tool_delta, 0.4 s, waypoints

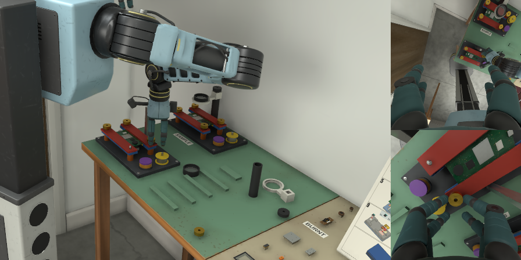R -60 692 1304, 0 100 0, -6 0 100, 23, tips 18 -20 131, 19 20 131, -19 19 131, -19 -20 131. L -231 321 1450, 0 100 0, 86 0 -50, 112, tips 19 66 131, 19 -66 131, -19 -66 131, -19 66 131. Base. Camera 759, 4 45 89, 100 -8 0

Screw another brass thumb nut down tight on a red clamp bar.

R499501500500500496480t500521490i500468484m500470485r500530485 L500500500 B500500500
